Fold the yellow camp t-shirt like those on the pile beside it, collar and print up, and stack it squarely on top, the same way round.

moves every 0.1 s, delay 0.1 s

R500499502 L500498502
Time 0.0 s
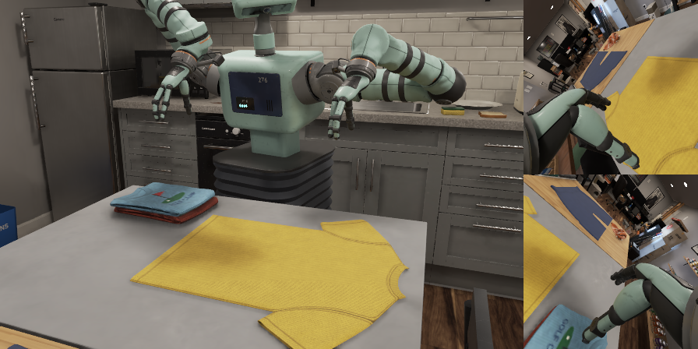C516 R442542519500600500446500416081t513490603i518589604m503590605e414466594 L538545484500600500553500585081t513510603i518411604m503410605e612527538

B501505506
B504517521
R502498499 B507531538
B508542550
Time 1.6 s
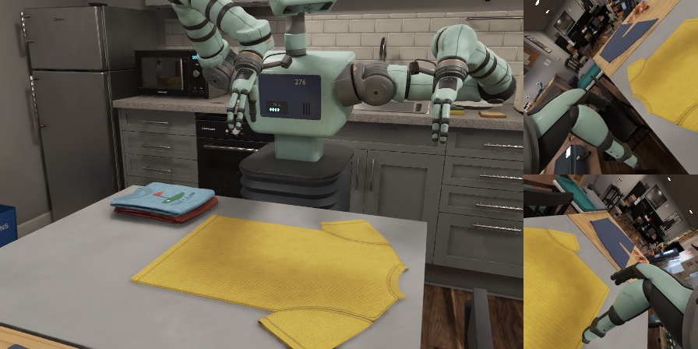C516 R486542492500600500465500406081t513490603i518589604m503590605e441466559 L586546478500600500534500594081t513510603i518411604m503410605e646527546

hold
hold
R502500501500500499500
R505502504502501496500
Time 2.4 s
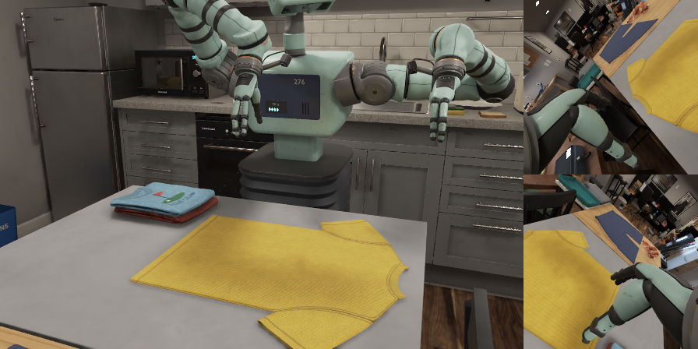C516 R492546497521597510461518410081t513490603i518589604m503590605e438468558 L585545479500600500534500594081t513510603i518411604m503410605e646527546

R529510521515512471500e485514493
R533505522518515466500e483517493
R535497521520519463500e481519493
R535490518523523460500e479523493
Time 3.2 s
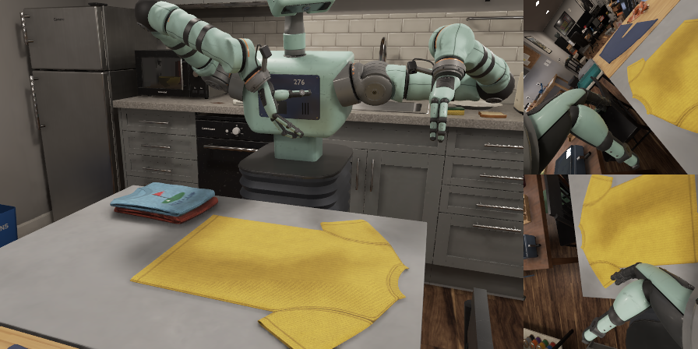C516 R521536508600509500492597478081t513490603i518589604m503590605e422485553 L585545478500600500534500594081t513510603i518411604m503410605e646527546

R494470477539539457500e475532501
R481478471542540459500e475534503
R469488467544541461500
R459502468546541464500
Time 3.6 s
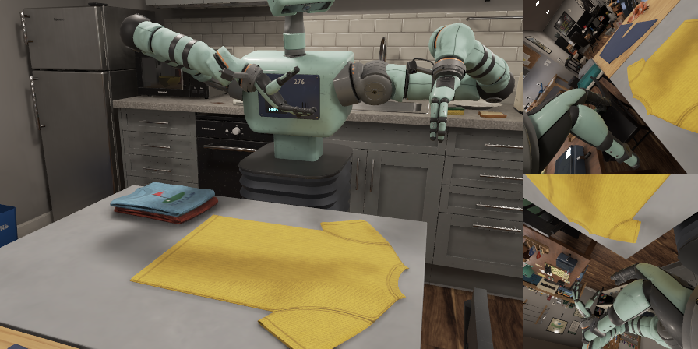C516 R513526492571474435553581526081t513490603i518589604m503590605e412498555 L585545478500600500534500594081t513510603i518411604m503410605e646527546

R452515474547540466500e478530511
R450528482548539469500e479532512
R451538493548536472500e482529513
R455544505548533475500e483525515
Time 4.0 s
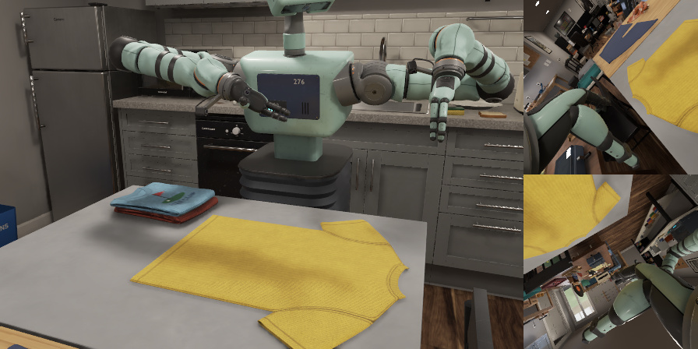C516 R490539482516518403595525520081t513490603i518589604m503590605e402511560 L585545478500600500534500594081t513510603i518411604m503410605e646527546

R461546516546531478500e485523515
R467546525544528481500e489519514
R474541532542524484500e490516514
R480535536539521486500e491515514
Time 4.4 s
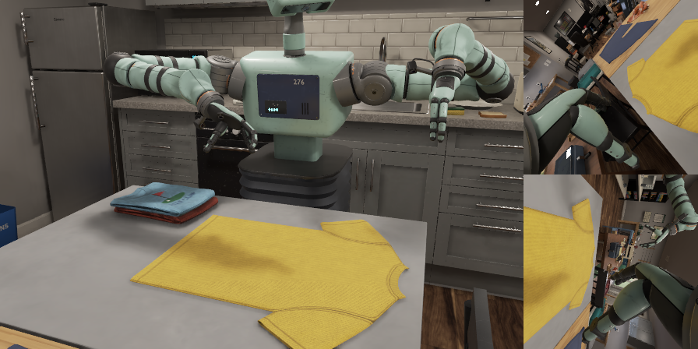C516 R475561493493576435598494482081t513490603i518589604m503590605e396520567 L585545478500600500534500594081t513510603i518411604m503410605e646527546

R485529538536518489500e493513512
R490522537532514491500e494510511
R493517534527511492500e495509510
R495512529522509494500e496507508
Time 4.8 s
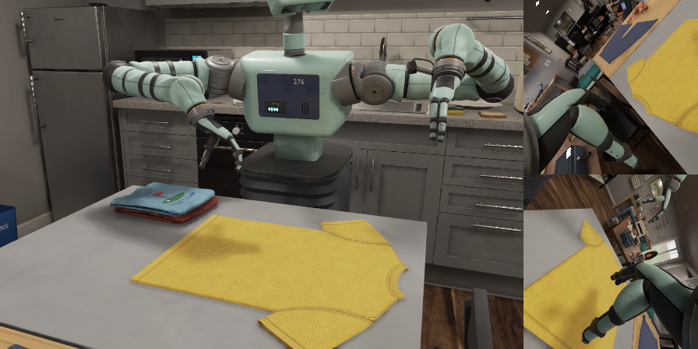C516 R469573510496598480590495457081t513490603i518589604m503590605e393525573 L585545478500600500534500594081t513510603i518411604m503410605e646527546

R497507523517507495500e497506506
R499504517512504497500e498504504
R499501510507502499500e500502501
hold
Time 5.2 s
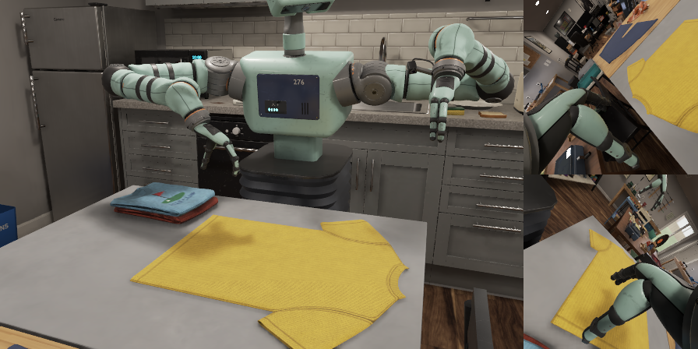C516 R468576518500600500587500450081t513490603i518589604m503590605e392526575 L585545478500600500534500594081t513510603i518411604m503410605e646527546

hold
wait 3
R500498502
R500497502
hold
